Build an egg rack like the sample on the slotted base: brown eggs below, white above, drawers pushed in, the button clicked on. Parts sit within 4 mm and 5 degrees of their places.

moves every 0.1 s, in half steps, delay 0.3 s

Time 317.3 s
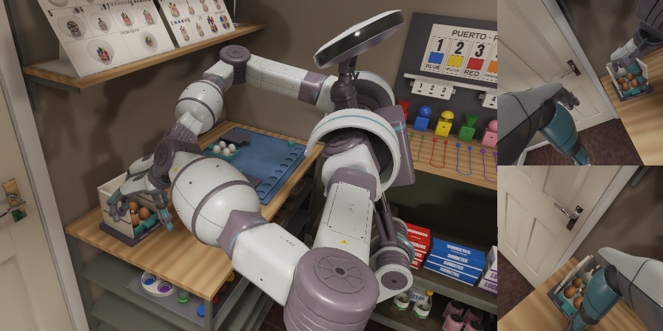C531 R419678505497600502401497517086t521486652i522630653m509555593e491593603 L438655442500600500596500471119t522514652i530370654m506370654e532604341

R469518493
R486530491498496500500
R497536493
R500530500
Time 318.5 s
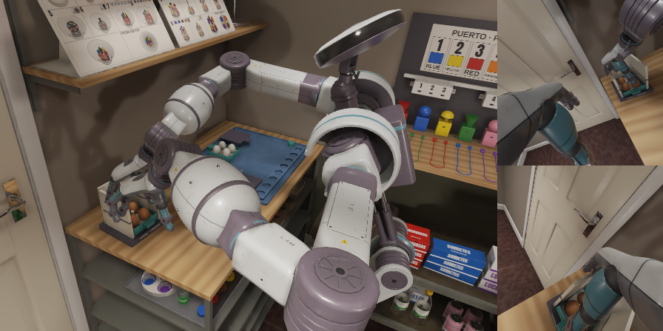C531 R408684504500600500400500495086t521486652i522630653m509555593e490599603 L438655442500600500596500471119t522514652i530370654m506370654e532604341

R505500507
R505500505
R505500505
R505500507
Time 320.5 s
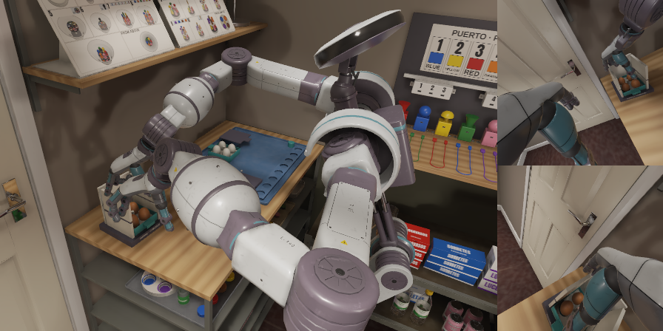C531 R406677510501600499400501502086t521486652i522630653m509555593e492595606 L438654442500600500596500471119t522514652i530370654m506370654e532604341

R467502562502532500500
R475504548502524500500
R486516527502514500500
R495528513502508500500
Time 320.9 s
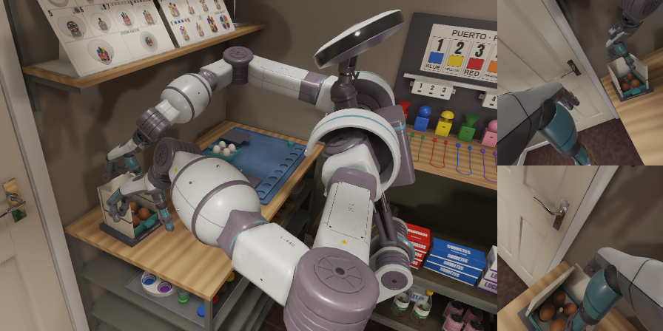C531 R398678526501600499404501529086t521486652i522630653m509555593e493595608 L438655442500600500596500471119t522514652i530370654m506370654e532604341

R499534504
R500528500e497510495
R500518498
hold
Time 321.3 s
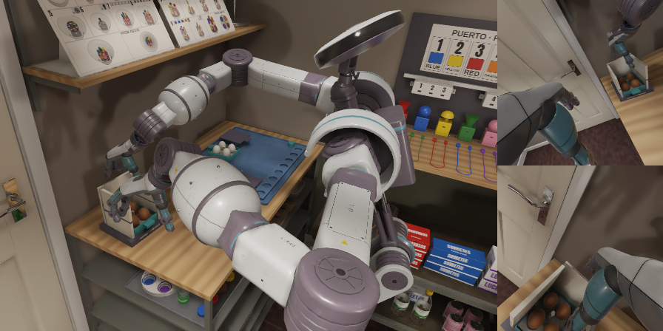C531 R396682529501600499406501534086t521486652i522630653m509555593e493599608 L438655442500600500596500471119t522514652i530370654m506370654e532604341

R502502500
hold
hold
hold
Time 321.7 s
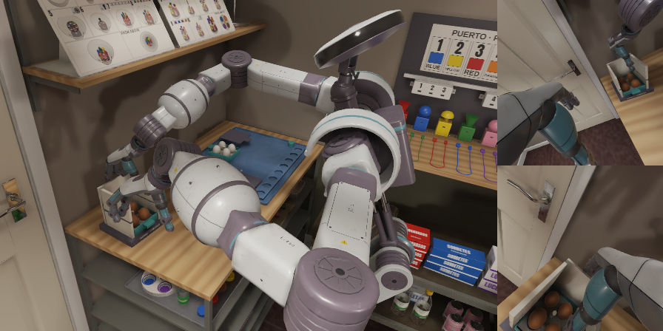C531 R396684529501600500406501534086t521486652i522630653m509555593e492599607 L438655442500600500596500471119t522514652i530370654m506370654e532604341

R503498497
R508498494
R508498492
R508500494500500498500
R507500495
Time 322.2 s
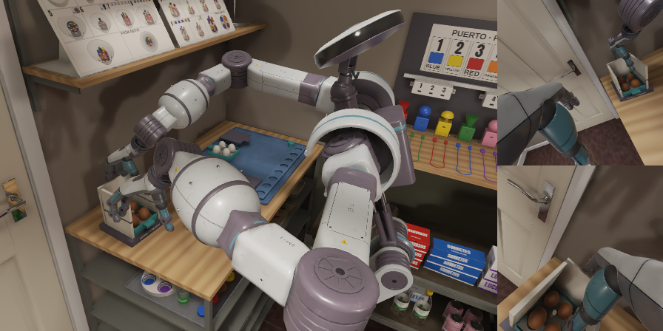C531 R397684529501600500406501534086t521486652i522630653m509555593e492599607 L438655442500600500596500471119t522514652i530370654m506370654e532604341

R507500495
R507500495
R507500495
hold
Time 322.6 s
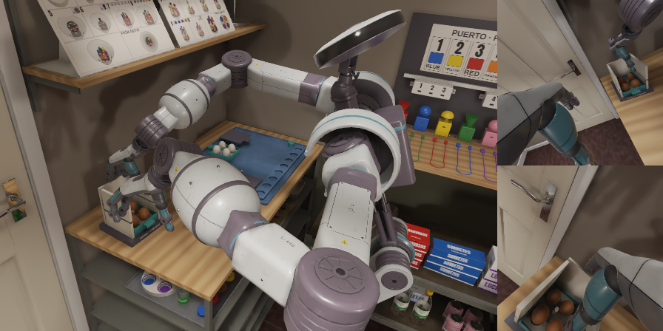C531 R399684527501600500406501534086t521486652i522630653m509555593e492599607 L438655442500600500596500471119t522514652i530370654m506370654e532604341

hold
R498500502
R496500501
R495500503
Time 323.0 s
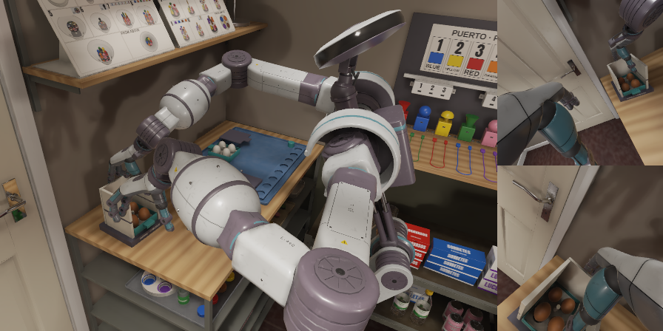C531 R400684527501600500406501534086t521486652i522630653m509555593e492599607 L438655442500600500596500471119t522514652i530370654m506370654e532604341

R495500503
R495498503
R495494503
R495482505
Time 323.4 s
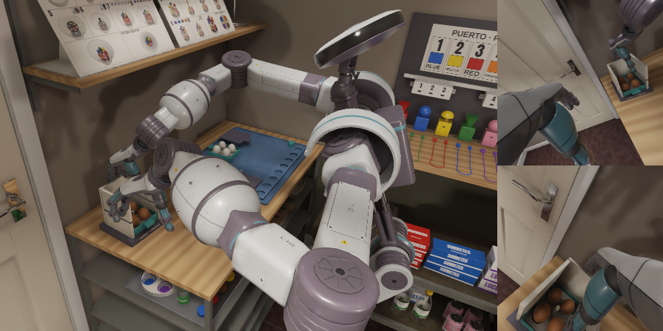C531 R399684527502600500406502534086t521486652i522630653m509555593e492599607 L438655442500600500596500471119t522514652i530370654m506370654e532604341

R497470503e502480500
R512450501e508464508
R533438497e514458518
R552444497e519460525
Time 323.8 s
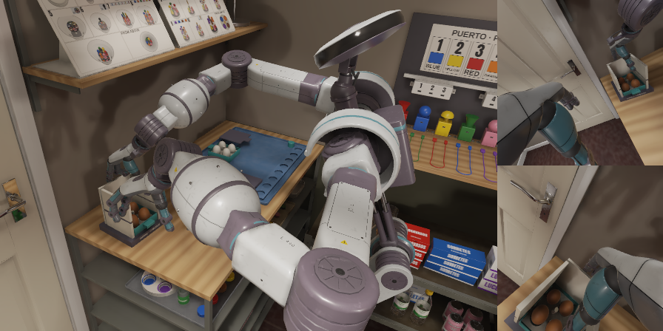C531 R398681528502600500406502534086t521486652i522630653m509555593e493597607 L438655442500600500596500471119t522514652i530370654m506370654e532604341

R560464497e519472527
R549476499e516480522
R535486500e509486512
R516492500
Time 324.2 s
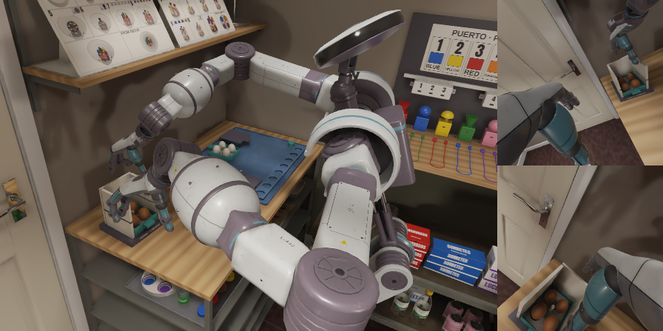C531 R406671528501600500406501534086t521486652i522630653m509555593e496589612 L438655442500600500596500471119t522514652i530370654m506370654e532604341

hold
hold
hold
hold
